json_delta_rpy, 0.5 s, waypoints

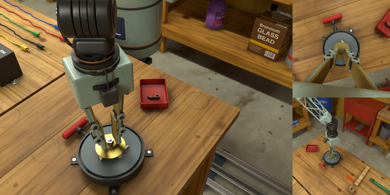R 683 508 93, 0 0 -100, -91 41 0, 26. Camera 963 853 660, -55 -45 -70, -62 78 -1

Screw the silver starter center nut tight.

{"arm": {"position": {"x": -0.1, "y": 0.0, "z": 0.0}, "rotation": {"roll": 0.0, "pitch": 0.0, "yaw": 34.3}}}
